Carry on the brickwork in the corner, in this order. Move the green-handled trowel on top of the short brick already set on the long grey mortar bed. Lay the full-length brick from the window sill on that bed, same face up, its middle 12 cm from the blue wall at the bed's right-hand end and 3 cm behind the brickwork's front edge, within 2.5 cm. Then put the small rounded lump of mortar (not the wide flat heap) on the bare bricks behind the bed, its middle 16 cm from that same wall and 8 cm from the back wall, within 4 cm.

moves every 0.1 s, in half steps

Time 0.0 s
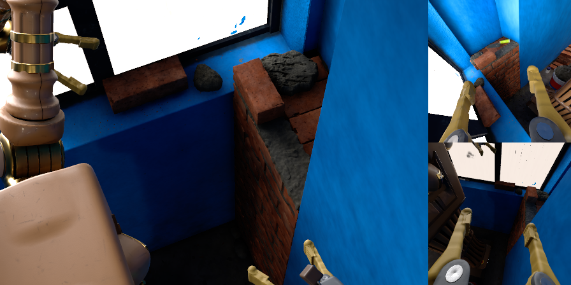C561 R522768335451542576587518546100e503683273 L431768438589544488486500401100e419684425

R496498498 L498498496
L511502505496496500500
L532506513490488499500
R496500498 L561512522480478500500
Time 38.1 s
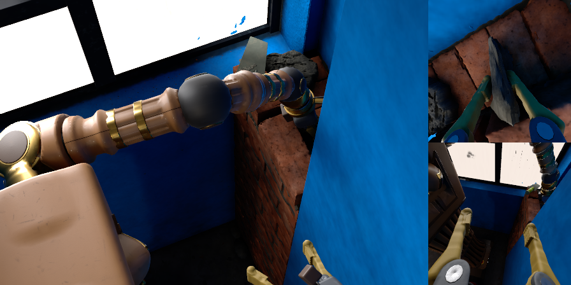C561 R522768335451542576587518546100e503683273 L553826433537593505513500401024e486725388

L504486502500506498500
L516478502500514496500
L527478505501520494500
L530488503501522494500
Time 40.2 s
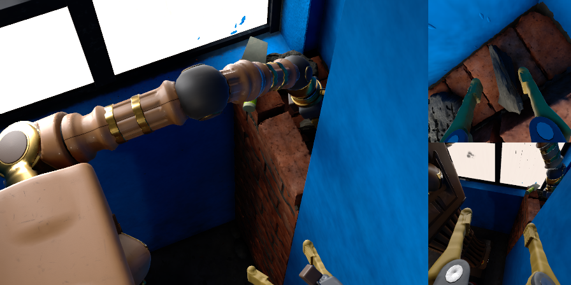C561 R522768335451542576587518546100e503683273 L557818434541591500500500400071e484722391

L441378498
L443378498500500500503
L450394499498500500500
L458414501
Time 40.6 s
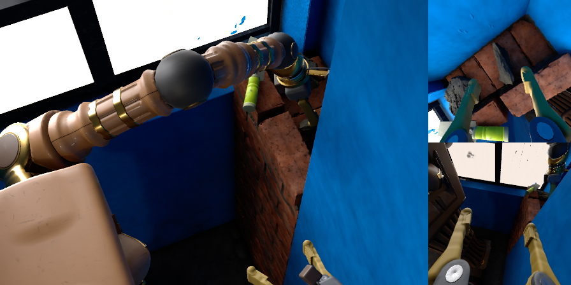C561 R522768335451542576587518546100e503683273 L548798434541591501500501400080e478705385

L472446499
hold
hold
L496496498
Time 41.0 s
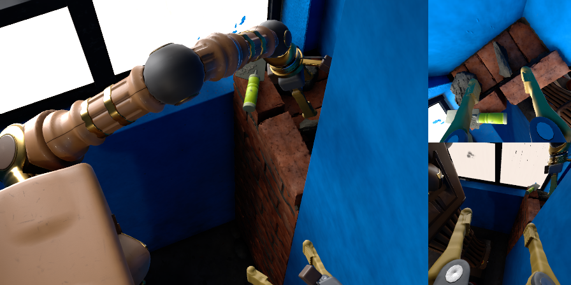C561 R522768335451542576587518546100e503683273 L545792434541591500499500400080e475700384

hold
hold
hold
hold
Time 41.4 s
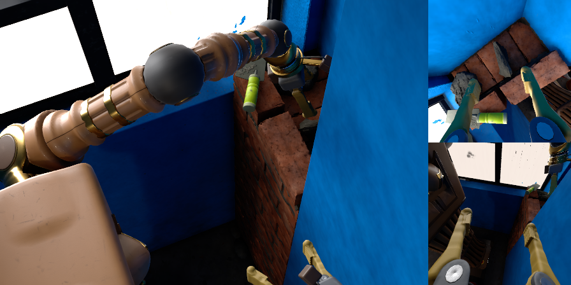C561 R522768335451542576587518546100e503683273 L545792434541591500499500400080e475700384

hold
hold
hold
hold
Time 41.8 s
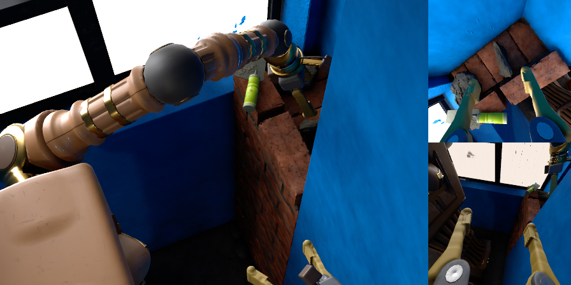C561 R522768335451542576587518546100e503683273 L545792434541591500499500400080e475700384

done
